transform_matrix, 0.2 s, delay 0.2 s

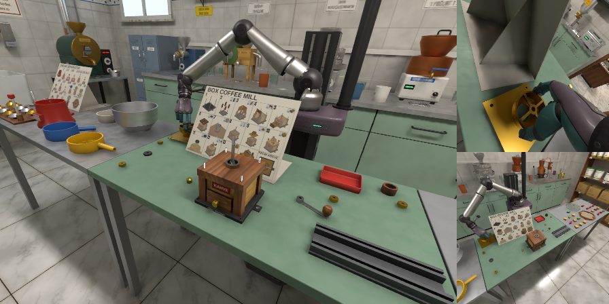R 268 -485 62, 0 0 -100, 82 58 0, 77, tips 15 2 125, 24 93 125, 6 94 125, -10 41 59, -20 37 55. Base. Camera 1019 174 419, -78 -44 -45, -51 86 4
matrix: -0.578 0.816 0.001 0.268 0.816 0.578 0.003 -0.485 0.002 0.002 -1.000 0.062; gripper: 0.077; thumb: 0.015 0.002 0.125; index: 0.024 0.093 0.125; middle: 0.006 0.094 0.125; ring: -0.010 0.041 0.059; little: -0.020 0.037 0.055
base: 0.000 0.000 0.000

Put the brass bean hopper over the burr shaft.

matrix: -0.570 0.822 0.000 0.311 0.822 0.570 0.002 -0.510 0.002 0.001 -1.000 0.143; gripper: 0.062; thumb: 0.017 0.044 0.119; index: 0.022 0.071 0.125; middle: 0.006 0.072 0.122; little: -0.019 0.037 0.056
